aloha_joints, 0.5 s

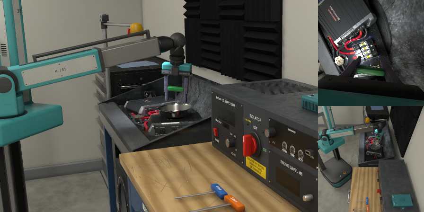R joints -51 98 234 7 -99 127, 495 594 917, -10 6 -99, 96 26 -9, 75. Torso joints 559. Camera 1457 -1221 1340, -49 84 -22, 87 49 -5
[-0.885, 1.709, 0.234, 0.122, -1.727, 2.218, 0.59, 0.559]

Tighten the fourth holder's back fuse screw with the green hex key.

[-0.866, 1.707, 0.240, 0.166, -1.754, 1.335, 0.51, 0.559]
